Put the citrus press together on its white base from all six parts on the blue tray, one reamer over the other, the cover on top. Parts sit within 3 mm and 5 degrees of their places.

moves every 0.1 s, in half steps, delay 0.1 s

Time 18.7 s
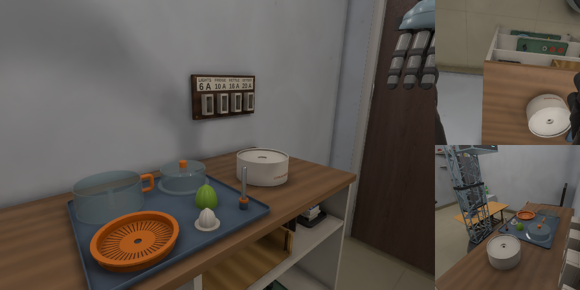C515 R624499396500600500425500434152t500408676i530590678m500590678r470590678e618341322

hold
R487502498t500503500i500497500m500497500r500497500
R468506493t500507500i500493500m500493500r500493500
R440514488t500510500i500490500m500490500r500490500
R418520485500502500500t500511499i500490499m500490499r500490499
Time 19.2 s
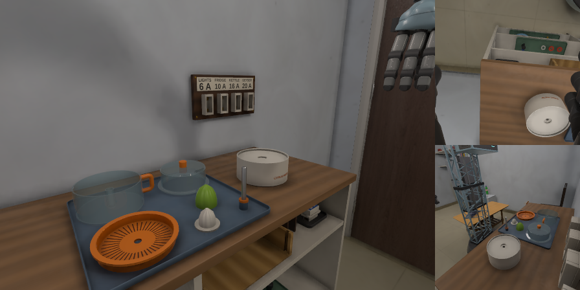C515 R616501395500600500425500434142t500416676i530581679m500581679r470581679e615340324

R400524481500508500500t500509499i500490499m500490499r500490499
R394526480498514501500t500508500i500490500m500490500r500490500
R392526481499522503500t500507500i500489500m500489500r500489500
R392528481499526503500t500506500i500489500m500489500r500489500
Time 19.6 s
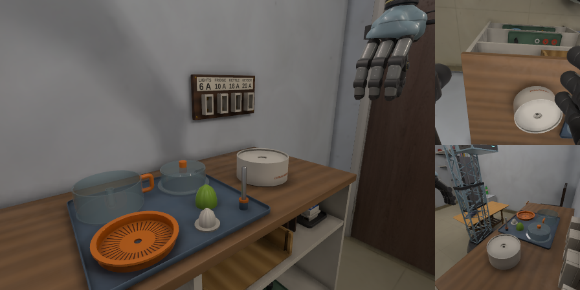C515 R598506391500600500419500442123t500424676i530570678m500570678r470570678e603337332

R394528480499528503500t500507500i500488500m500488500r500488500
R394528480499530503500t500507499i500489500m500489500r500489500
R394528480499534503500t500508499i500488500m500488500r500488500
R394528480499536503500t500509500i500488500m500488500r500488500
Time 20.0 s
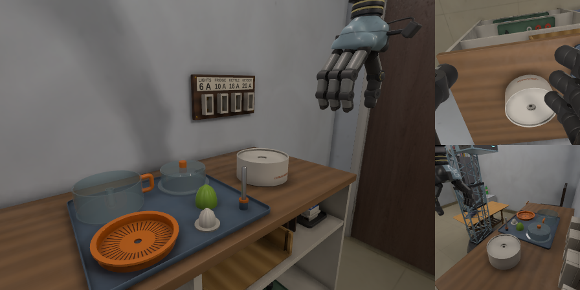C515 R574512387498600500407498464098t500433676i530555678m500555678r470555678e586337342

R396530479498536504500t500509500i500488500m500488500r500488500
R396530479498536504500t500510500i500488500m500488500r500488500
R396532479499536503500t500511500i500488500m500488500r500488500
R395532482499536503500t500511500i500488500m500488500r500488500
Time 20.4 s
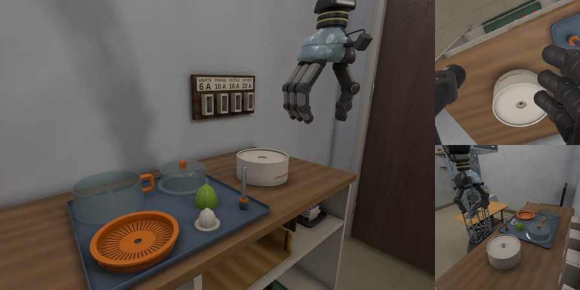C515 R555518384496600500401496486077t500442676i530542678m500542678r470542678e568339349

R396534479499534503500t500510500i500488500m500488500r500488500
R399536480499532503500t500511500i500488500m500488500r500488500
R399538480499530503500t500511500i500495500m500495500r500495500
R400540481499528503500t500512500i500495500m500495500r500495500
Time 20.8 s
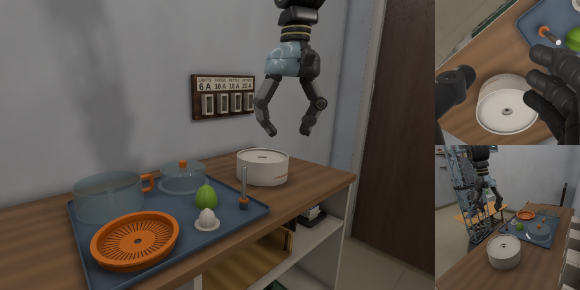C515 R534525380494600501401494509052t500454676i530529678m500529678r470529678e548343355

R411540482499524503500t500512500i500496500m500496500r500496500
R425538485501518502500t500512500
R448534490501512502500t500504500i500499500m500499500r500499500
R467530494t500507498i500496499m500496499r500496499
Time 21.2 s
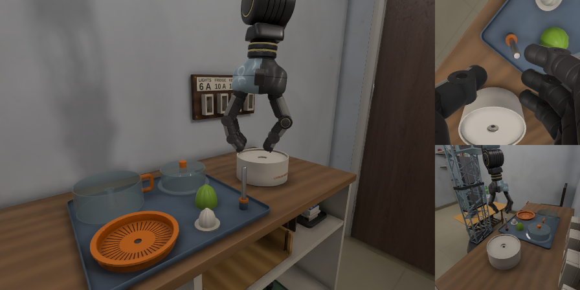C515 R518534377493600502403493524036t500466676i530526678m500526678r470526678e533350358

R485520497500500500500t500502500i500499500m500499500r500499500
R495510499t500505500m500500501r500500501
Rt500500501m500501500r500501500
Rt500507498i500497499m500497499r500497499
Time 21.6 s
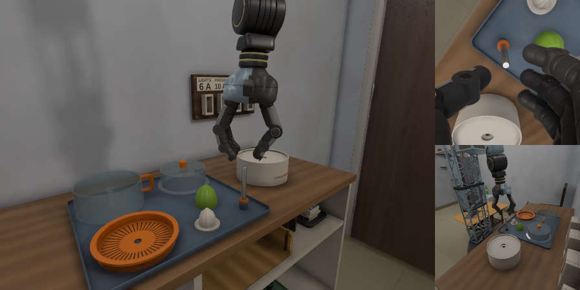C515 R516536377493600502403493523032t500470676i530525678m500525678r470525678e531353359

Rt500502500i500501500m500500499r500500499
R500502500i500500501m500500501r500500501
R501516502i500501500m500501500r500501500
R504532502t500503500i500498500m500498500r500498500
R504546502t500501500i500499500m500499500r500499500
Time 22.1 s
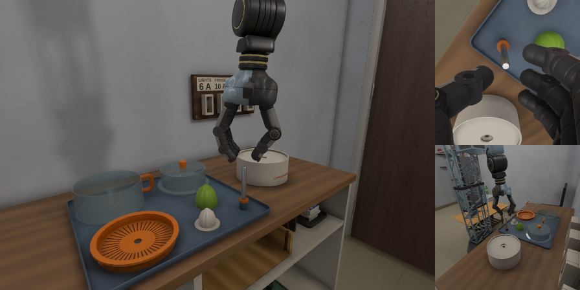C515 R517540377493600501403493523028t500473676i530524678m500524678r470524678e531356360

R501550502t500503499i500498500m500498500r500498500
R500550500t500500501i500501500m500501500r500501500
R500546500m500501500r500501500
R500536500
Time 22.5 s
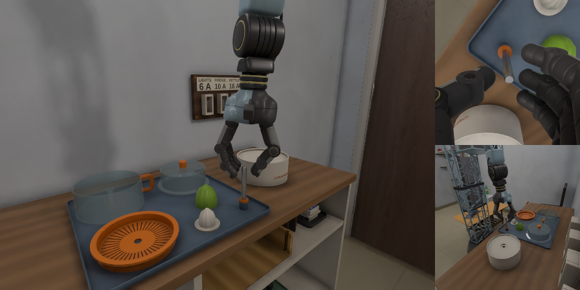C515 R517549377493600501403493523027t500473676i530524678m500524678r470524678e531366362

R500524500
hold
Rt500500499
hold
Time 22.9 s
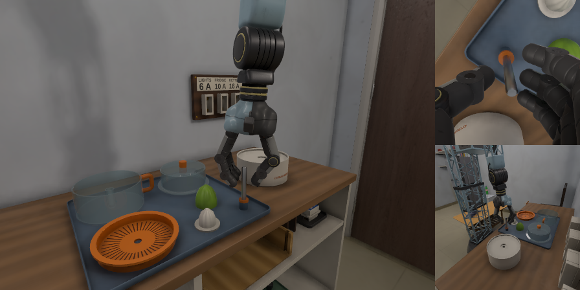C515 R517552377493600502403493523028t500473676i530524678m500524678r470524678e530369363

R500500500
hold
Rt500504500i500496500m500497500r500497500
Ri500495500m500495500r500495500
hold
Rt500504500i500495500m500495500r500495500
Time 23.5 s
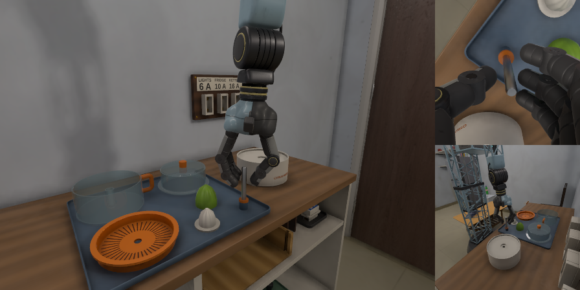C515 R517552377493600502403493523020t500477676i530520678m500520678r470520678e530369363

Rt500504500i500495500m500495500r500495500
Rt500504500i500495500m500495500r500495500
Rt500504500i500495500m500495500r500495500
Rt500504500i500495500m500495500r500495500
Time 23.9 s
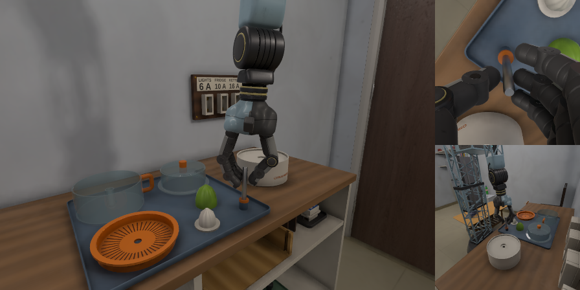C515 R517552377493600502403493523011t500481675i530515678m500515678r470515678e530369363

Rt500504500i500495500m500495500r500495500
Rt500499500i500495500m500500499r500495500
Ri500495500m500500499r500495500
Rt500501500i500500499m500498500r500500499
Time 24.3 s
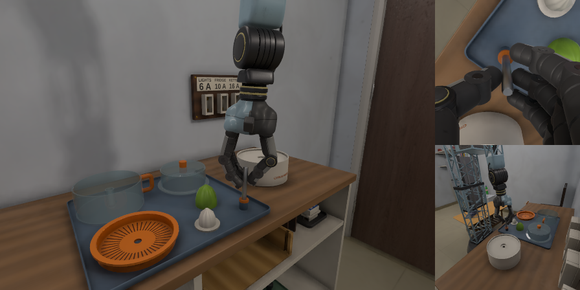C515 R517552377493600502403493523010t500481676i530509678m500515678r470510678e530369363

Rt500506498i500499499m500495499r500499499
Rt500510496i500498498m500493498r500498498
Rt500511496i500496499m500492498r500497499
Ri500497499m500492497
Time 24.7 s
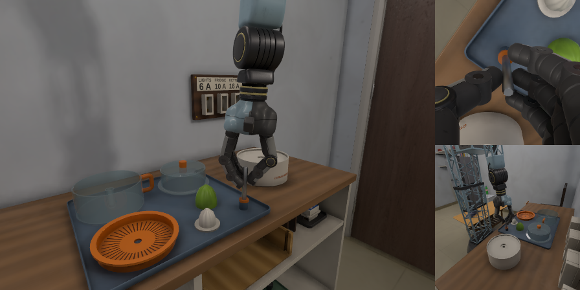C515 R517552377493600502403493523007t500484675i530507676m500515679r470507676e530369363

R500486500
R500464500m500490496
R503440505m500489496
R506426515501500502500i500499500r500499500
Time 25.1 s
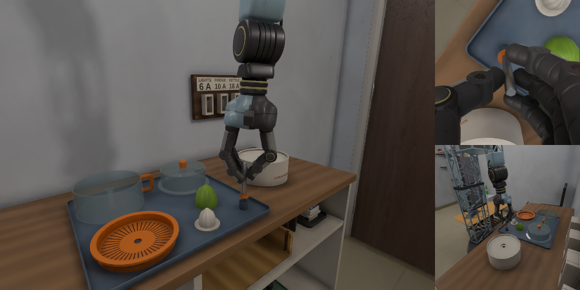C515 R517546377493600502403493523007t500485675i530506676m500515679r470506676e531363361

R515422538
R529428566499500503500
R537440589500500504500
R543450600500500504500
